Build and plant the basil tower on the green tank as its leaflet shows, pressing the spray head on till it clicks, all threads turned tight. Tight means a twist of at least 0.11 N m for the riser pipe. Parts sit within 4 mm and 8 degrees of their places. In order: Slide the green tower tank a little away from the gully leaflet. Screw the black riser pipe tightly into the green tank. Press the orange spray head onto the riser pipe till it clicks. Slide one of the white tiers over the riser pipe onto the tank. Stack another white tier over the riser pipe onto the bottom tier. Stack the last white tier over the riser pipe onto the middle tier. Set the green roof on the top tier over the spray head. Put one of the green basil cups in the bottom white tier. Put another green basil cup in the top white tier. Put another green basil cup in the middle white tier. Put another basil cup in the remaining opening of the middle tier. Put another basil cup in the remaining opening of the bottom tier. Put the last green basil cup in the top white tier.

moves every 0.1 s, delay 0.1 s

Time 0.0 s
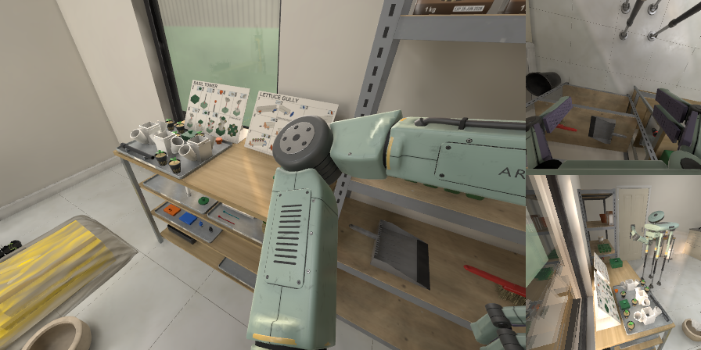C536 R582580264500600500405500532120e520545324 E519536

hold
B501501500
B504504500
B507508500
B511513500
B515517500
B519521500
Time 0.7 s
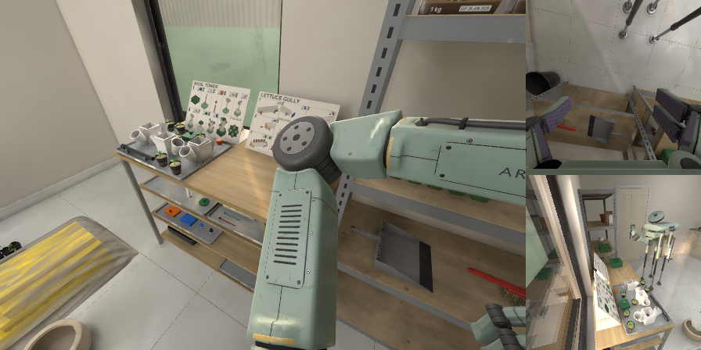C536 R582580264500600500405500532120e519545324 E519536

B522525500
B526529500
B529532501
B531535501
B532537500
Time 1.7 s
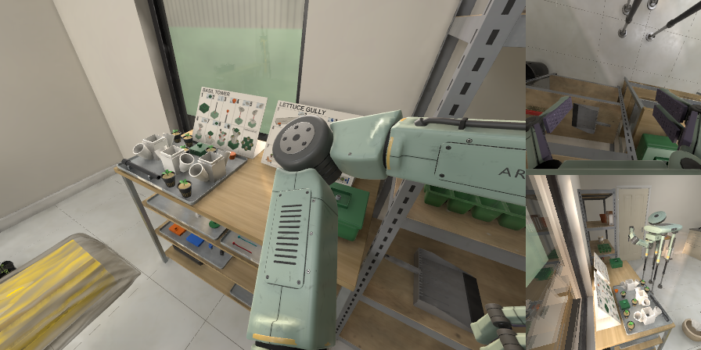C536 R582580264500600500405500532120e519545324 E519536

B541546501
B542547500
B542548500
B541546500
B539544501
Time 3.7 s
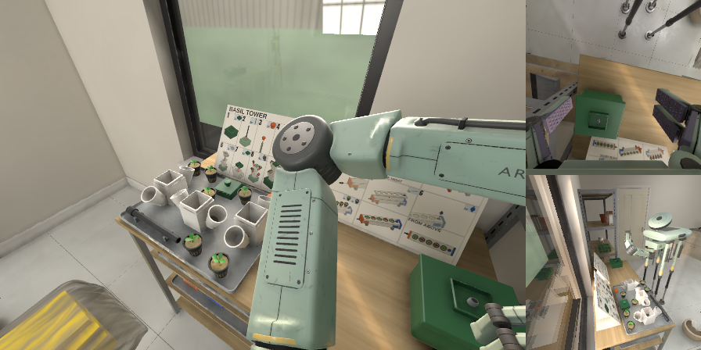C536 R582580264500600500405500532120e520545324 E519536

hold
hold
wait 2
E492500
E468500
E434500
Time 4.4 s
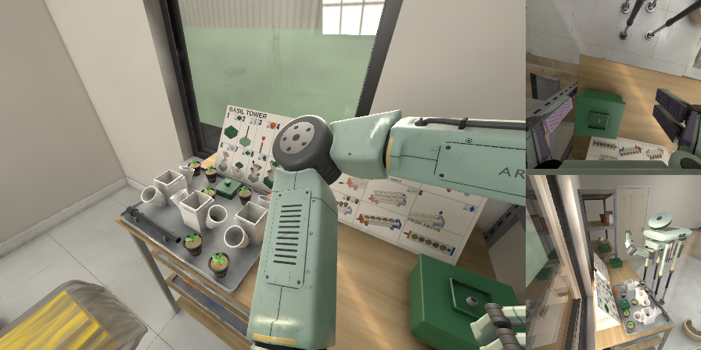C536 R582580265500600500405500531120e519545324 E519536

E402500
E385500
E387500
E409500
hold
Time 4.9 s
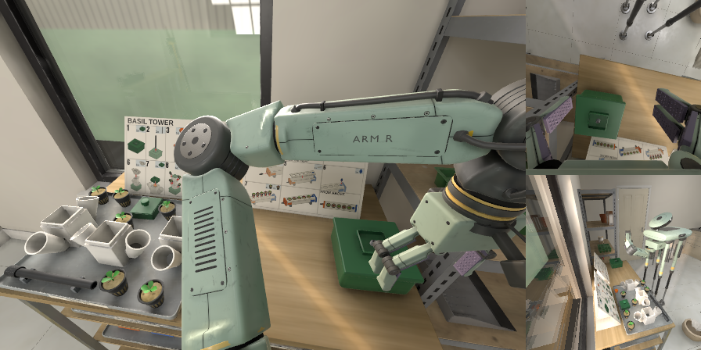C536 R557580296500600500401500487120e475545322 E493536

hold
hold
hold
hold
hold
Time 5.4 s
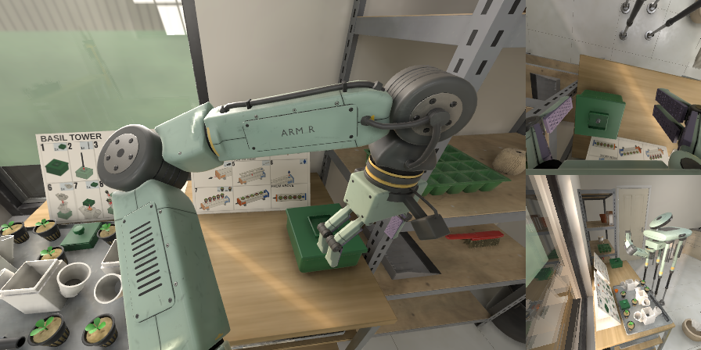C536 R543580306500600500405500468120e457545315 E482536

hold
R523497503508503492468
R546493506517506483500
R559489506522508478500e520500509
R562485507524509476500e525509515
R563482507524510475500e525509514
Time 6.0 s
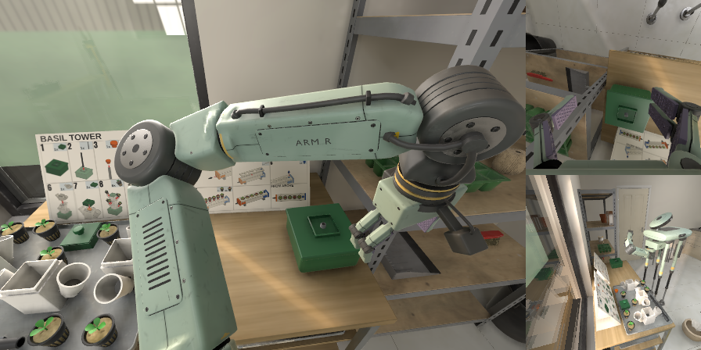C536 R561577308523595521406527479106e462544317 E482536

R562479506523510475500
R559477506524511476500e522510511
R555474506524512477500e524519514
R552473506524513477500
R546471506525513478500
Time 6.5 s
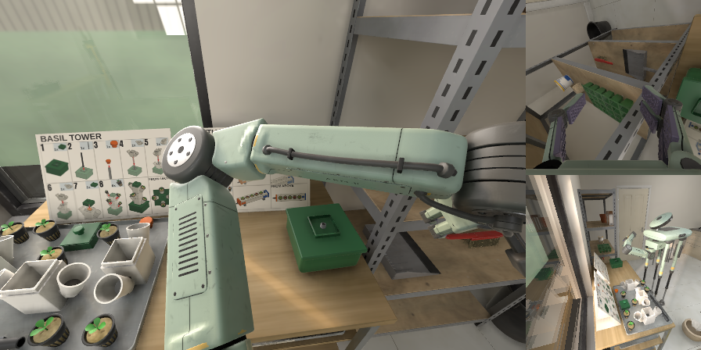C536 R591566312562563547424563515088e475549324 E482536

R539469506526514479500
R532468506527515480500e497523507
R524470505527515481500e491527506
R515472503527515483500e486531505
R507473500528516485500e481535503
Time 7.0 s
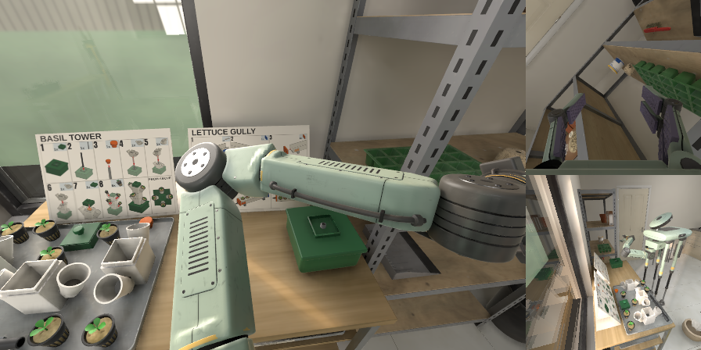C536 R608552314588516545456566561088e476559328 E482536

R500475498529516487500e477535500
R492478495529517489500e470534496
R486482492530517490500e467529492
R479485490530517492500e462522488
R474490488530516494500e462516485
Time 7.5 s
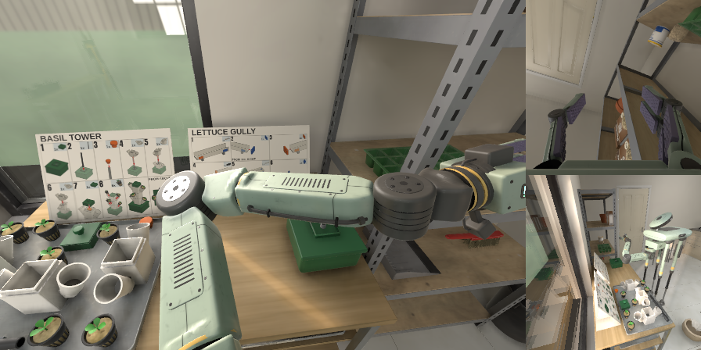C536 R605540312597481517490531595088e464574327 E482536

R469494489530516496500
R465499489531516499500
R462503493530516502500
R460507496531515505500e467483475
R459512501530514508500e473480476
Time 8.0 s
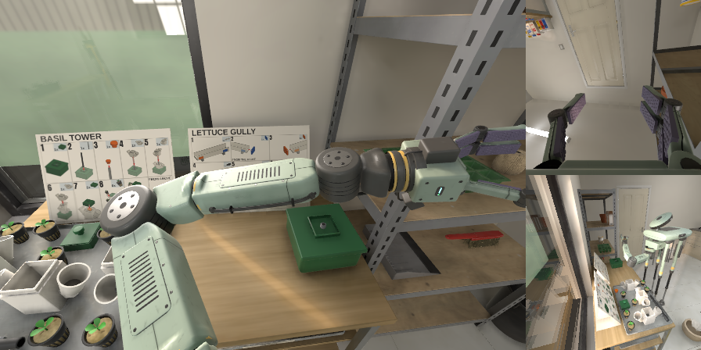C536 R588539307595480478518479596088e444575317 E482536

R458517506530514511500
R459520511529513514500
R461523515528512516500
R463525519526511519500
R464527524526510522500
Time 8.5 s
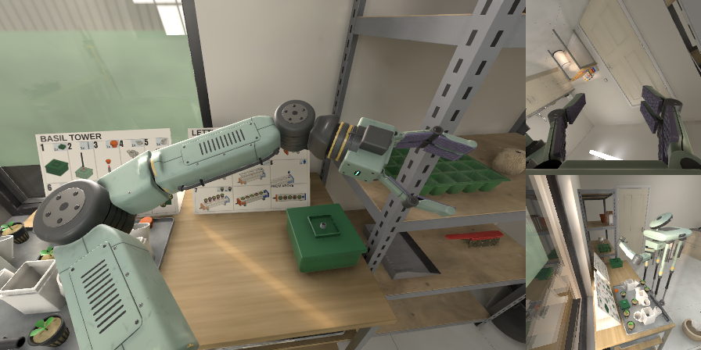C536 R567549312588519456546443568088e433563305 E482536

R467530528525508524500
R470532531524508525500e514470499
R475535532522507526500e519485510
R478536535521506527500e522496518
R481537536521505527500e525501522
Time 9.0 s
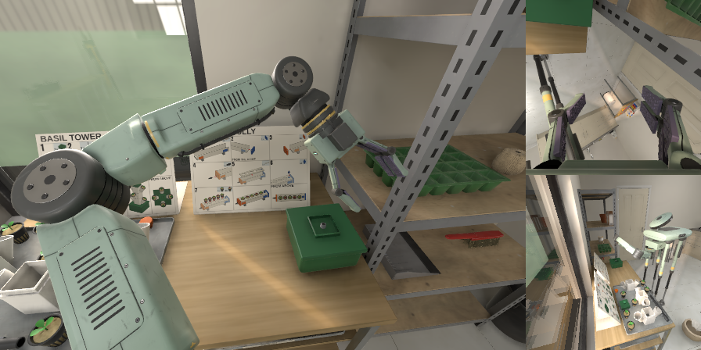C536 R551566326562569463578449535088e438549303 E482536

R484538536520505528500e528502523
R488538535519504527500e529496519
R492537533518503526500e530494517
R495534528517502523500e527493513
R498532524514502520500
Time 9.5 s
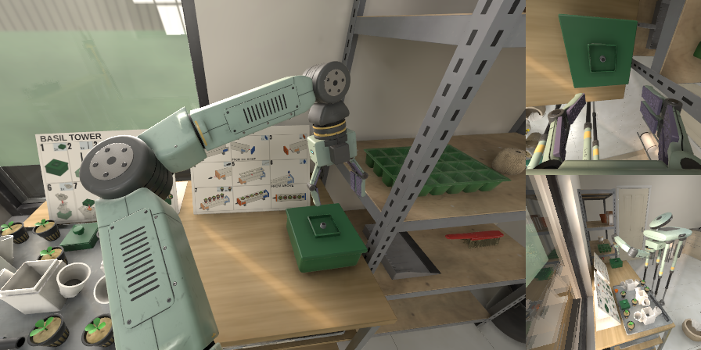C536 R543585344521597486597482517088e451549314 E482536

R500528517511501515500
R502524510508500511500
R502515503504500506500
hold
hold
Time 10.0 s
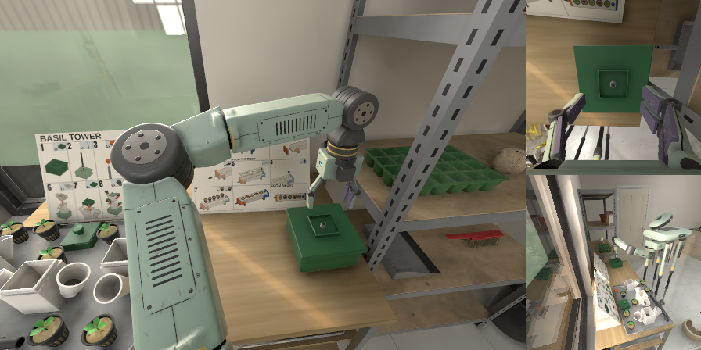C536 R543596350500600500599500514088e460546317 E482536

hold
hold
hold
R501500500
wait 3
R500513500
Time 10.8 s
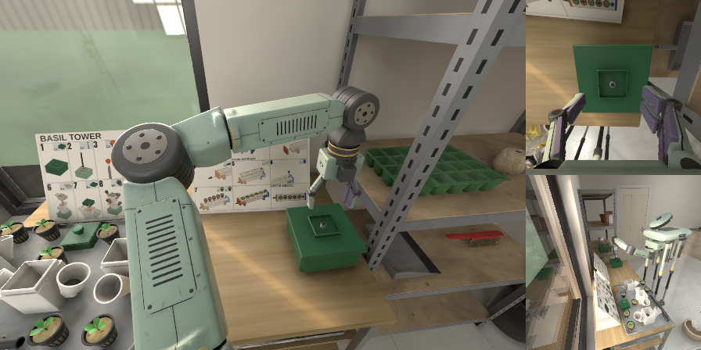C536 R544596350500600500599500514088e460546317 E482536

R499527499
R499537499
R499538499
R500533499
R500524500
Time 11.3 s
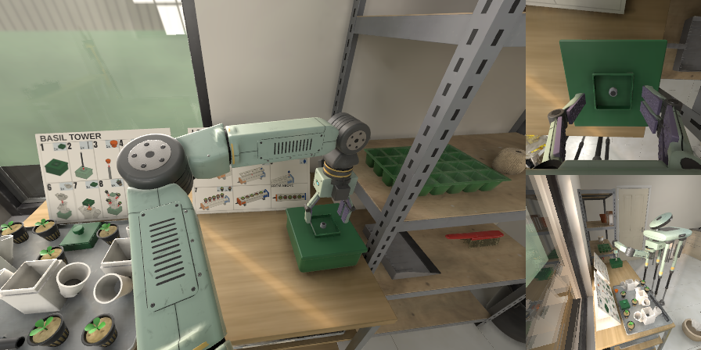C536 R543611350500600500599500514088e459551319 E482536

R500512500
hold
R500500500
hold
R500500500500500500460
R500500500500500500460
R500500500500500500460
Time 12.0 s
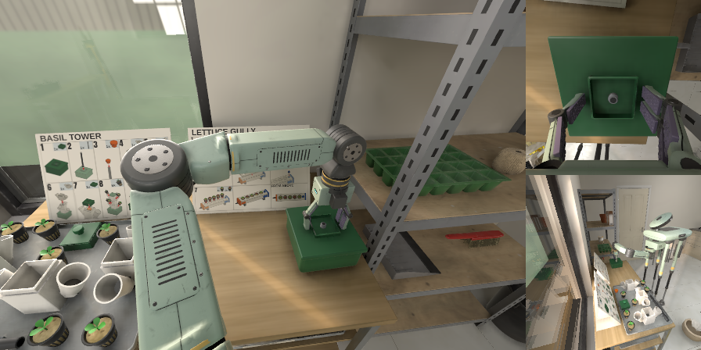C536 R543616350500600500599500514088e458554320 E482536

R500500500500500500460
R500500500500500500460
R500500500500500500490
R500500500500500500490
R500500500500500500490
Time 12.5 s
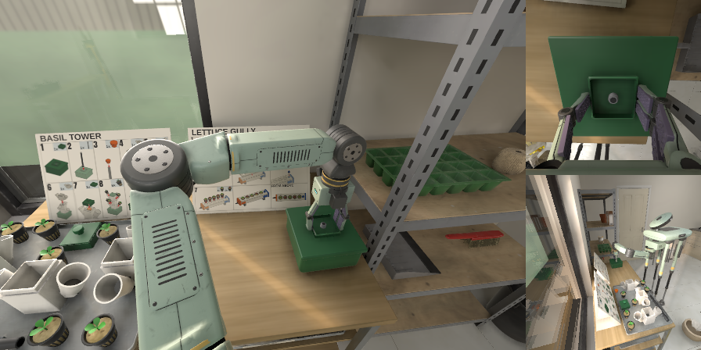C536 R543616350500600500599500514072e458554320 E482536

hold
R499500499500502500500
R497500497500505500500
R494500495500509500500
R492500493500513500500
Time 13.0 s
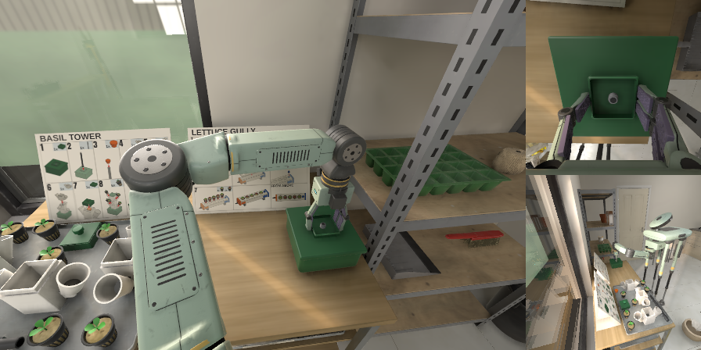C536 R543616349500600500599500511072e458554319 E482536

R490499492500515500500
R489499491500516500500
R489499491500516500500
R490498492500516500500
R491498493499514500500
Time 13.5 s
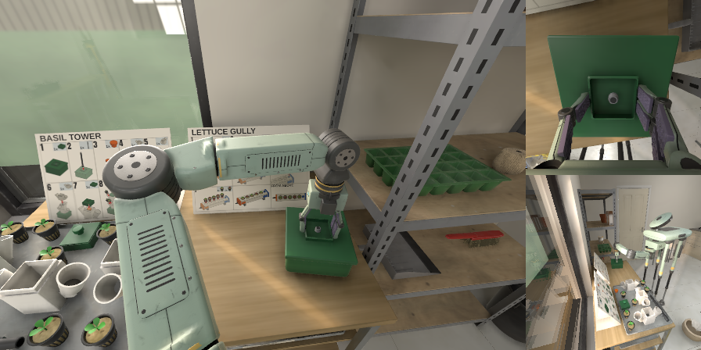C536 R538616345500600501599500488072e452555317 E482536

R493498494499512500500
R495498495500509500500
R496498497500507500500
hold
R499498499
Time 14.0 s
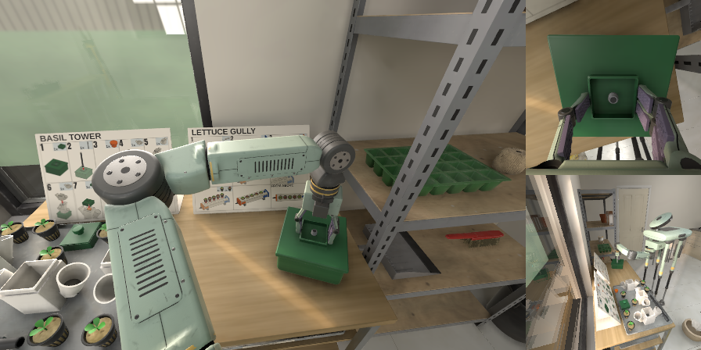C536 R535616343500600500596500472072e449556316 E482536

hold
hold
R500498499500501500512
hold
hold
hold
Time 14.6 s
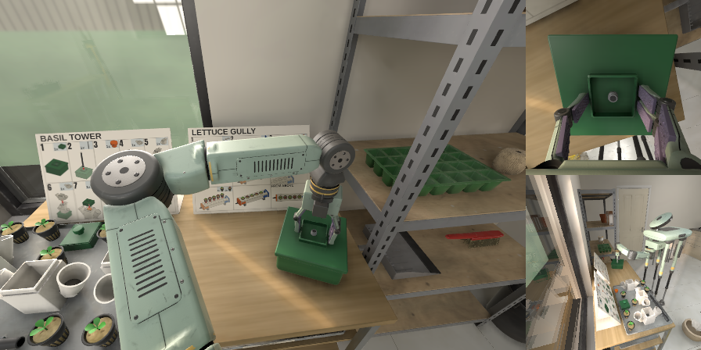C536 R535616343500600500596500471082e449556316 E482536

hold
hold
R498491500
R495475499e497493496
R483468495500497500500
R466475489500493500500
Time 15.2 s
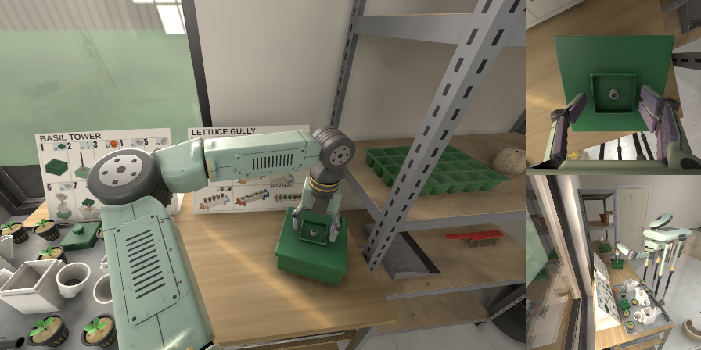C536 R534612342500600500596500471084e448555315 E482536

R450485485500489500500
R444492483499488500500
R442496483499486500500
R442498483499485501500
R443498482500485501500e463507450
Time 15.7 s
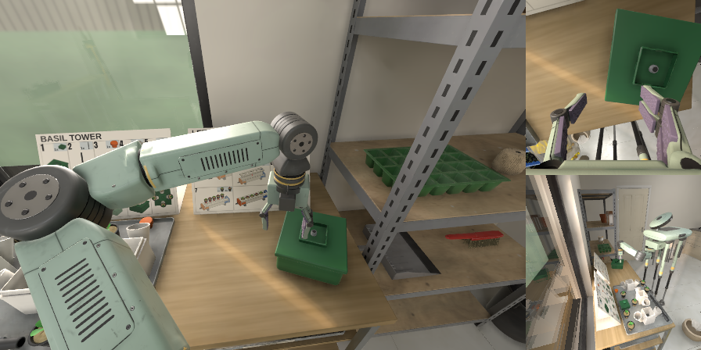C536 R511604335501600500599499488084e429553297 E482536

R443498482500484500500
R442498482499483500500
R444497483499483501500
R443497483499482501500
R443498483499481501500
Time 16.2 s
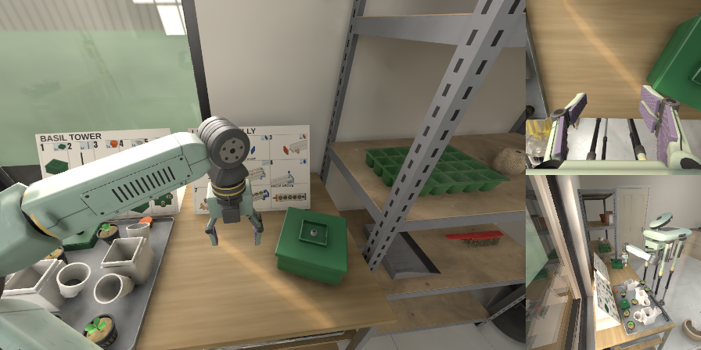C536 R482602326501600501598499517084e413557269 E482536

R444498483499481500500e491500443
R444498483500481500500e498491442
R444497483500481501500
R443497483500480501500
R443498483499480501500
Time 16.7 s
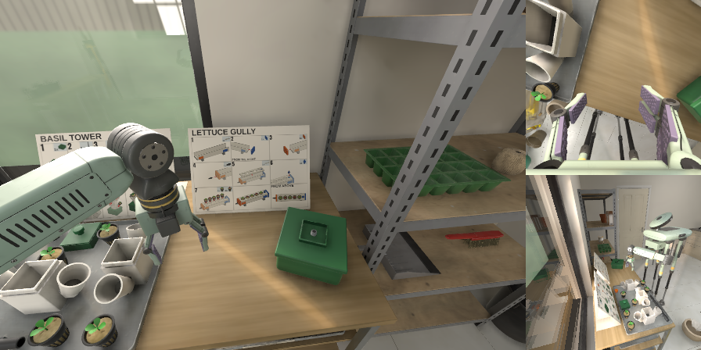C536 R453601317501600500587499549084e409557240 E482536

R443498483499480501500
R443497483500480501500
R444497483500481500500e509494469
R443498483500481500500e512486473
R444497483500481501500
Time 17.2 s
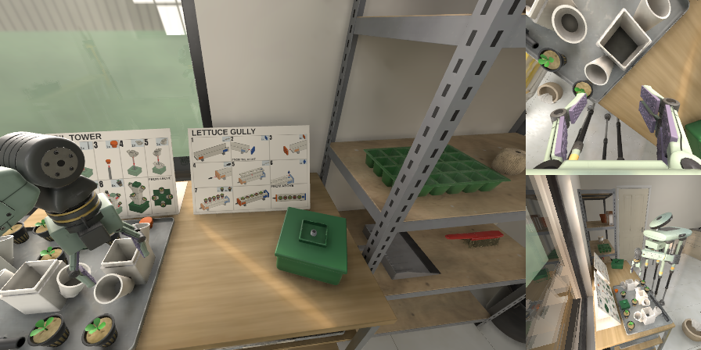C536 R423600308501600500564499576084e411557220 E482536

R444497483500481501500
R444498483500482501500
R443498483499482501500
R444497483499483501500
R444497484500483501500
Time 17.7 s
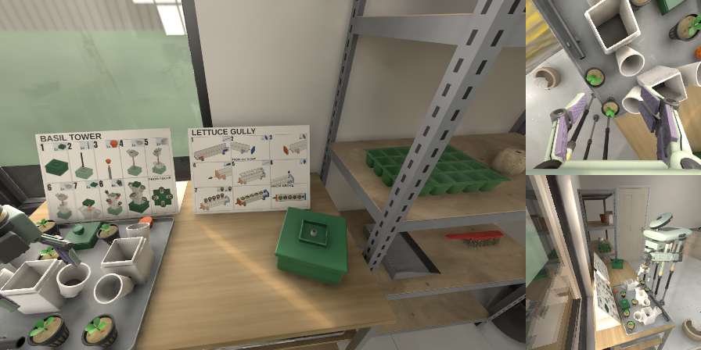C536 R394599299501600500536500593084e415555213 E482536

R445498484500484501500
R443498484500485501500
R443497484500486501500
R444497484500486501500
R444498484500487501500
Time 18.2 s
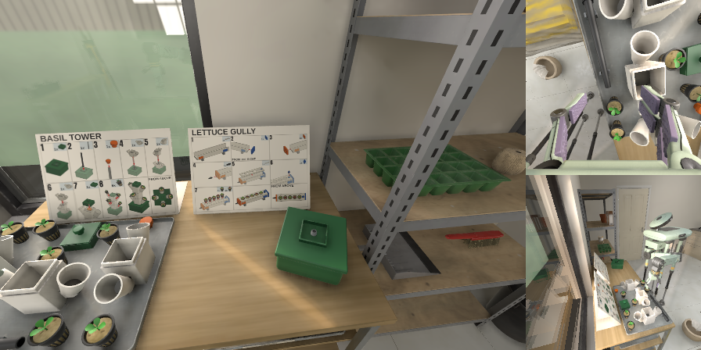C536 R365597290501600500508500600084e413555216 E482536

R452503487500490501500
R463509490499493501500
R478511495
R490507499500499501500
hold
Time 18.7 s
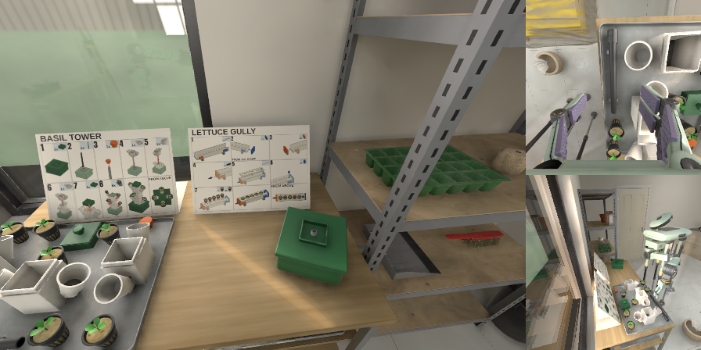C536 R344600282502600500492500600084e410557225 E482536

hold
hold
hold
hold
R500499502
hold
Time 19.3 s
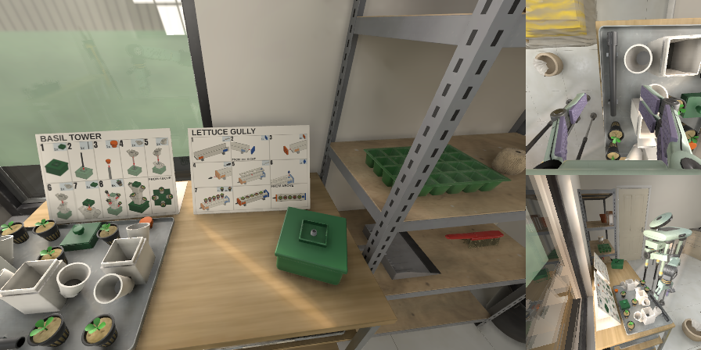C536 R343600283501600500492500600084e410558226 E482536

hold
hold
R500512499500500501460
R501524499500499501460
R501530498500499500460
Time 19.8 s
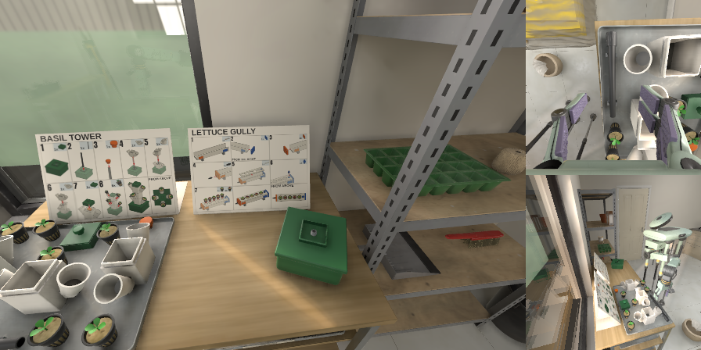C536 R343603283500600500492500600081e410558225 E482536

R500529499500499500460
R500529499500499500460
R500530500500500500466
R500530500500500500500
R500530500
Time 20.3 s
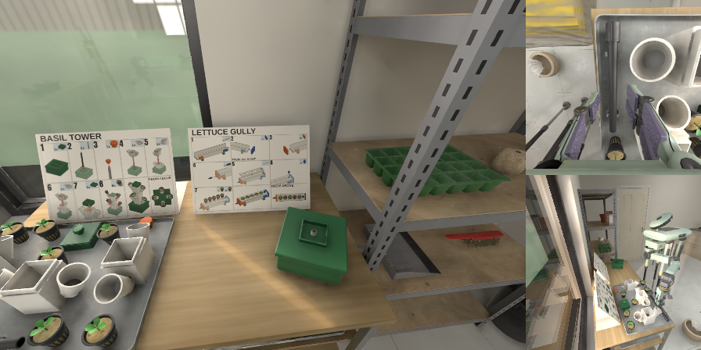C536 R343618283500600500490500600038e409565222 E482536

R500529500
R500528500
R500528500
R500524499
R500514500
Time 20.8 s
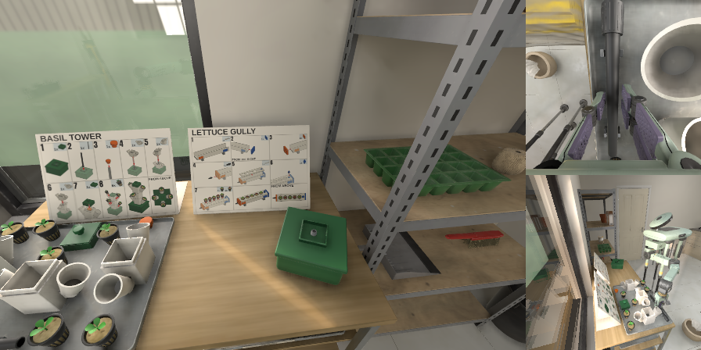C536 R343633283500600500490500600027e408572220 E482536

R500505500
hold
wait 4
R500500499
hold
hold
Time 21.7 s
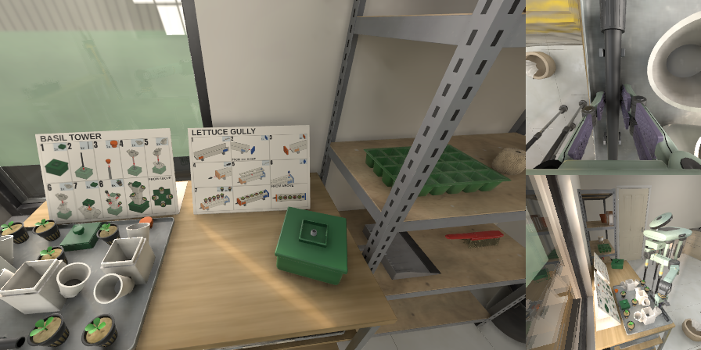C536 R343635282500600500490500600027e408574220 E482536

hold
R500500499500500500483
hold
hold
R500497500
R501483500
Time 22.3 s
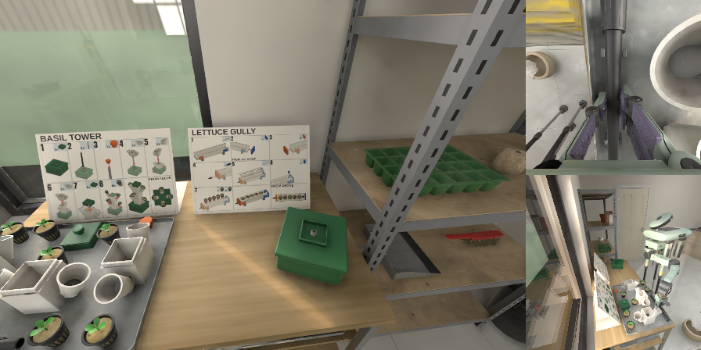C536 R343635282500600500490500600019e408574219 E482536

R503466501
R511453503500500498500
R522452507500500496500e504480499
R536461511500501493500
R547471515500501491500
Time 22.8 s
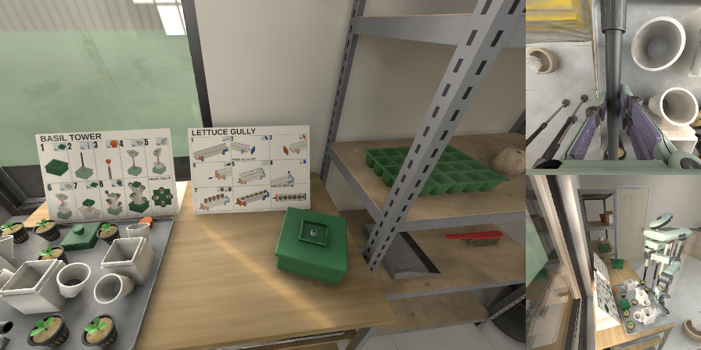C536 R349617284503600500490500600018e409566219 E482536

R553478517501500489500
R554481516501500488500e504488496
R555483516501500487500e505483498
R556483518501500487500
R555483518501500486500
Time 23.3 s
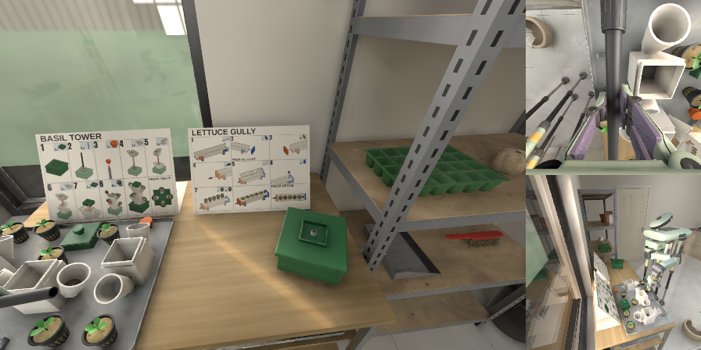C536 R376606292521598501491501600018e412559217 E482536

R556482518501500485500
R555482517501500485500
R555482517501501485500
R556482518501501484500
R555482518501500484500
